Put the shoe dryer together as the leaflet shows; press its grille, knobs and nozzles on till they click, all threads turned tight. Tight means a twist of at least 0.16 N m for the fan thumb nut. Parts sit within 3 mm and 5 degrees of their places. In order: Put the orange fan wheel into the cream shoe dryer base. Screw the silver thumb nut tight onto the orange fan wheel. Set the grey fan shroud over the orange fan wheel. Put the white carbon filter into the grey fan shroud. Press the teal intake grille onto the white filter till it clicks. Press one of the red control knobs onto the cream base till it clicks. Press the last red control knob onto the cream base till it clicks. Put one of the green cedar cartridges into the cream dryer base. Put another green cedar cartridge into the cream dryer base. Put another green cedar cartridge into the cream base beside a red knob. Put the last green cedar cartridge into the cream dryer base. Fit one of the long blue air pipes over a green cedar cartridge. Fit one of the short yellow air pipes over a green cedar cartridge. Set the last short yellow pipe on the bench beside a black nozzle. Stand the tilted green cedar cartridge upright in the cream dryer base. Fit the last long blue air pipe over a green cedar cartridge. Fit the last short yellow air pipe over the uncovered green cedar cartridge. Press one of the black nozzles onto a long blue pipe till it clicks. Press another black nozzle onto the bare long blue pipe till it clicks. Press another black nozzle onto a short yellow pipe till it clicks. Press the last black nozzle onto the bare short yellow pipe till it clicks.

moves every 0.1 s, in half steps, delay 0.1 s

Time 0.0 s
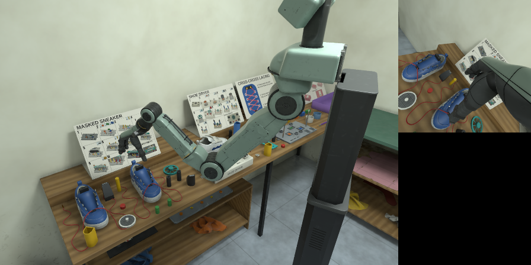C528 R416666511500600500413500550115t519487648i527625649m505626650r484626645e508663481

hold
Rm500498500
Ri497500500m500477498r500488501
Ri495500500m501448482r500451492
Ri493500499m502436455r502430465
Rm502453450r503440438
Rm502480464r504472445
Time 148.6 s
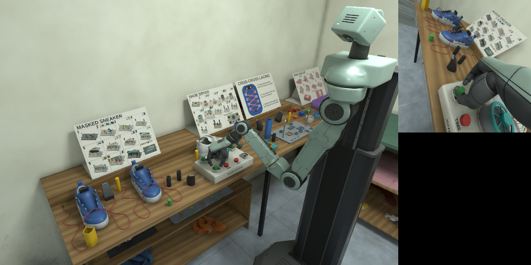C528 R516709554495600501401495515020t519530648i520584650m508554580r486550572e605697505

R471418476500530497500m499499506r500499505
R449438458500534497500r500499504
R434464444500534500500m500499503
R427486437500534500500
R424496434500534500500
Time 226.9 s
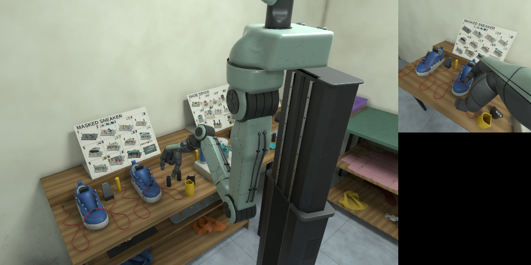C528 R455682499470591471428498570036t519518649i519594650m508553589r487549580e528666426

B500500564
B500500563
B500500560
B500500556
B500500552
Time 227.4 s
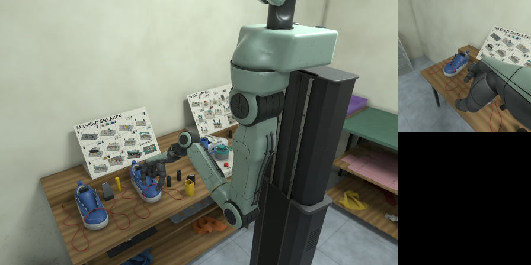C528 R440682474478591465414498550036t519518649i519594650m508553589r487549580e528666420

B500500546
B500500540
B500500533
B500500526
B500500518
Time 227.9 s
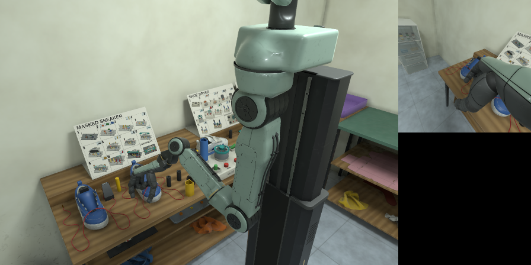C528 R434682457483591462407498536036t519518649i519594650m508553589r487549580e529666417

R500500503 B500500510
B498500503
B492500499
B483500499
B474500499
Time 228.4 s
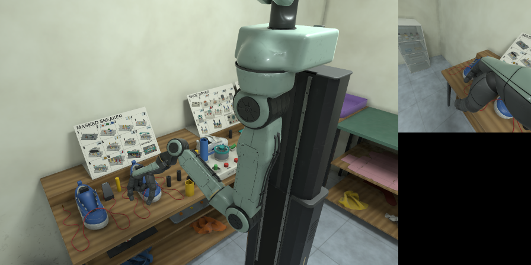C528 R434682455485591461406498534036t519518649i519594650m508553589r487549580e531666417

B466500500
B458500500
B452500500
B447500500
B443500500
